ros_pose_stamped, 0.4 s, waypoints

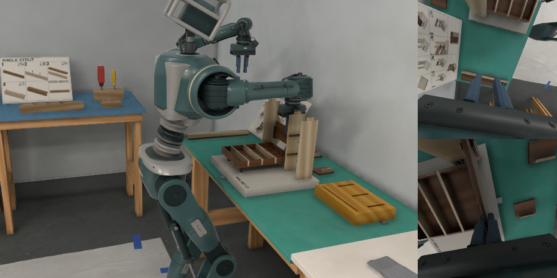R 500 24 173, 0 0 -100, 100 -2 0, 5. L 399 330 390, 0 0 -100, -100 2 0, 24. Base. Camera -489 -1543 744, 35 88 -32, 93 -35 3
right_pose: {position: {x: 0.4997, y: 0.0237, z: 0.1734}, orientation: {x: -0.714, y: -0.700, z: 0.000, w: 0.001}}
right_gripper: {position: 0.0053}
left_pose: {position: {x: 0.3993, y: 0.3300, z: 0.3904}, orientation: {x: 0.701, y: -0.713, z: -0.001, w: 0.001}}
left_gripper: {position: 0.0239}
base: {forward: 0.0000, left: 0.0000, turn_left: 0.000}

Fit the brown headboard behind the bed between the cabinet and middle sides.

right_pose: {position: {x: 0.4998, y: 0.0235, z: 0.1726}, orientation: {x: -0.714, y: -0.700, z: 0.001, w: 0.001}}
right_gripper: {position: 0.0225}
left_pose: {position: {x: 0.3995, y: 0.3300, z: 0.3902}, orientation: {x: 0.701, y: -0.713, z: -0.001, w: 0.001}}
base: {forward: 0.0001, left: 0.0000, turn_left: 0.000}
